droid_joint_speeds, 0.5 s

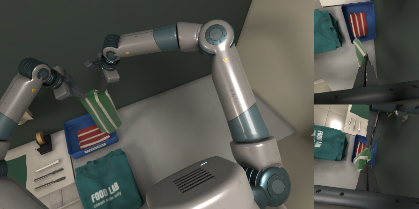R joints 123 10 -116 82 -60 54 -30, 701 74 489, 27 32 -91, 96 0 29, 3. L joints 93 38 -69 91 -87 88 -40, 705 166 482, 25 -34 -91, 96 -1 27, 4. Torso joints 860. Base. Camera 54 76 1119, 56 -23 -79, -42 -91 -4

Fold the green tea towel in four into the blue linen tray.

[0.00, 0.02, 0.00, 0.01, 0.00, 0.00, 0.00, 1.00, 0.01, -0.02, 0.00, 0.00, -0.01, 0.00, 0.01, 1.00, 0.000, 0.000, 0.212, 0.000]
